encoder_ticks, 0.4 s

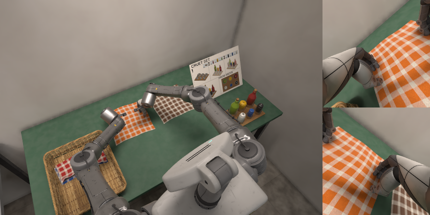R joints 74 29 -89 46 -110 44 -130, 791 -119 19, -10 1 -100, 99 -7 -10, 32, tips 15 27 134, 25 76 135, 7 75 135, -12 76 131. L joints 65 24 -79 61 47 -51 61, 805 86 19, -9 1 -100, -99 7 9, 32, tips 15 -27 134, 25 -76 136, 6 -74 135, -11 -75 131. Torso joints 763. Base. Camera -42 192 1165, 55 -30 -78, -50 -87 -1
2892,2374,1037,2575,792,2553,567,32,15,27,134,25,76,135,7,75,135,-12,76,131,2793,2327,1145,2740,2583,1463,2740,32,15,-27,134,25,-76,136,6,-74,135,-11,-75,131,763,0,0,2048

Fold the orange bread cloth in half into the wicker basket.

2894,2386,1027,2610,781,2561,596,31,15,27,134,24,73,135,7,75,135,-12,76,131,2784,2341,1146,2775,2571,1449,2757,32,15,-26,134,25,-74,135,6,-75,135,-11,-75,131,762,0,0,2048
